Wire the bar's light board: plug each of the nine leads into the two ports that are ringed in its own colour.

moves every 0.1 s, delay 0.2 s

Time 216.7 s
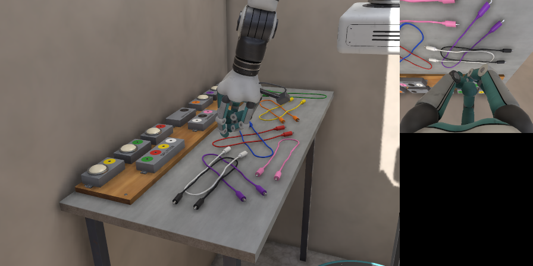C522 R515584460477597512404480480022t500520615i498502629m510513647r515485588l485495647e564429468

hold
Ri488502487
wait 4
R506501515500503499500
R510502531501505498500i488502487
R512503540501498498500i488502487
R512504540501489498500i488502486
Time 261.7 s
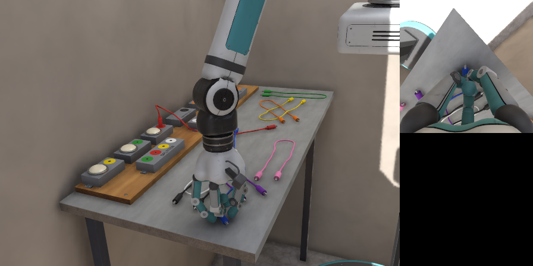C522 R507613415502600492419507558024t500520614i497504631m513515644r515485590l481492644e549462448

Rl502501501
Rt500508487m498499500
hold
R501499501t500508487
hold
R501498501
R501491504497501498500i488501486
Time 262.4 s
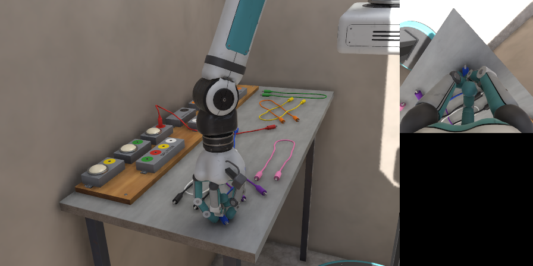C522 R507613415502600492419507558022t500520615i496504630m510513646r515485589l484495646e549462448

R501484508494502495500
R500484512489504492500
R500487513485505490500i487501486
R500489514481506490500
R500490514479507492500
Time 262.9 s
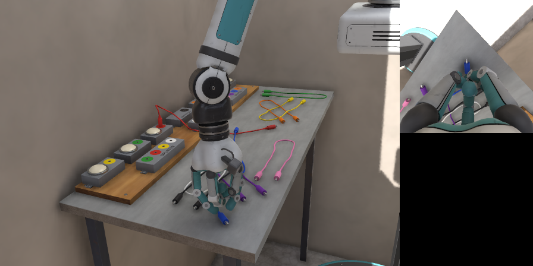C522 R507608417508598483421517560022t500520614i496504630m509513646r514485589l484495646e547459453

R500492514478508495500
R501493513478509498500
R501494512480510501500
R501495511483510502500
R501495509488508503500
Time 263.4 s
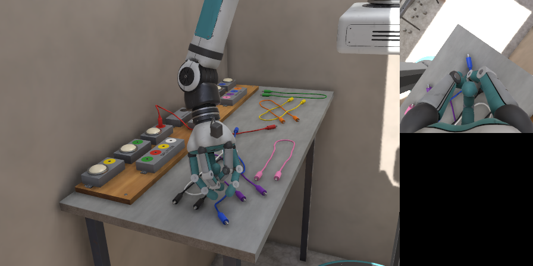C522 R507604423515584447433548557022t500520615i496504630m509513646r515485589l484494646e541459469

R501496508492505503500
hold
R501499502499501500500
hold
hold
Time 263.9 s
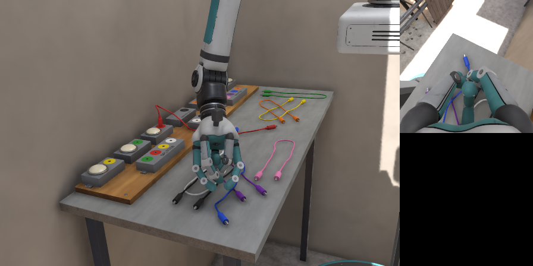C522 R507602427504572431438556554022t500520614i496504630m509513646r515485589l484494646e538460477

hold
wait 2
R501501497499494500500
R499503494499487500500
R498506490500482500500
R497509488501481500500
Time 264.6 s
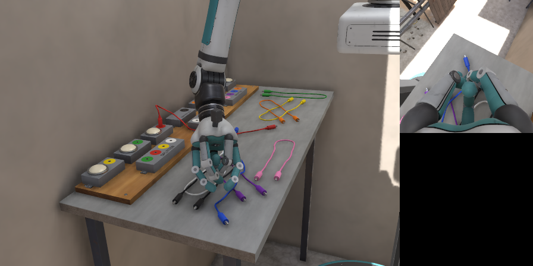C522 R506602426508571430435557551022t500520615i495504629m509513646r515485588l484494646e538461477

R498512488501485500500
R499514490500492501500
R500513494
R501511498500499500500
R501512500i488501487
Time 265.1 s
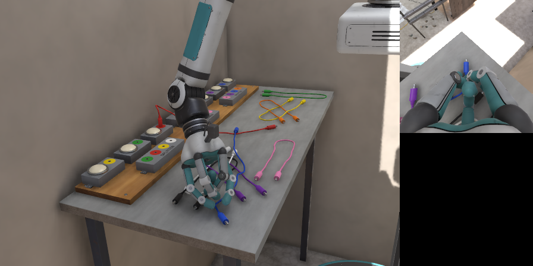C522 R505609420525572435424556534022t500520614i496504630m509513646r515485589l484495646e535471473

R501512501
R501508501
Ri488501487
Rm500503502l499503501
Rm499505503l498505502
